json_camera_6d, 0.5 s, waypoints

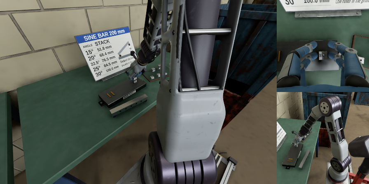R -37 -114 717, -37 34 87, 75 -45 49, 28, tips 18 -23 147, 18 22 146, -18 23 146, -18 -23 146. Camera 480, 0 -75 -67
{"arm": {"position": [-0.037, -0.114, 0.717], "rotation": [-0.555, -0.827, 0.088, 0.746, -0.448, 0.493], "gripper": 0.028, "thumb": [0.018, -0.023, 0.147], "index": [0.018, 0.022, 0.146], "middle": [-0.018, 0.023, 0.146], "ring": [-0.018, -0.023, 0.146]}}

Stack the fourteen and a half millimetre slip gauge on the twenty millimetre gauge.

{"arm": {"position": [-0.033, -0.145, 0.694], "rotation": [-0.555, -0.827, 0.087, 0.746, -0.448, 0.493], "gripper": 0.034, "thumb": [0.018, -0.025, 0.147], "index": [0.018, 0.025, 0.147], "middle": [-0.018, 0.024, 0.146], "ring": [-0.018, -0.025, 0.146]}}
